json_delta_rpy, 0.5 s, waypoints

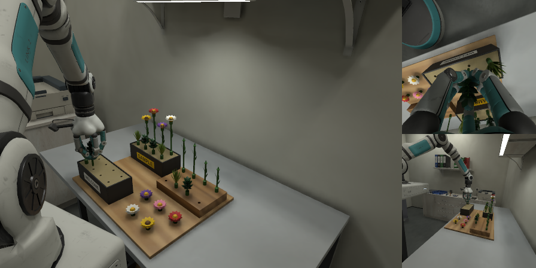R 514 378 137, 0 0 -100, 100 0 0, 6, tips 0 -12 147, 10 -3 147, 6 8 146, -7 9 146, -12 -3 147. Camera -31 -311 589, 82 40 -41, 46 -89 4

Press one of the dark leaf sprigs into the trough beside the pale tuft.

{"arm": {"position": {"x": 0.9, "y": 1.2, "z": -17.4}, "grip": 0.09, "thumb": {"thumb_x": 0.0, "thumb_y": 21.5, "thumb_z": -14.0}, "index": {"index_x": -28.0, "index_y": 6.9, "index_z": -20.8}, "middle": {"middle_x": -17.1, "middle_y": -23.9, "middle_z": -23.0}, "ring": {"ring_x": 17.1, "ring_y": -23.6, "ring_z": -21.4}, "little": {"little_x": 29.6, "little_y": 7.4, "little_z": -22.4}}}
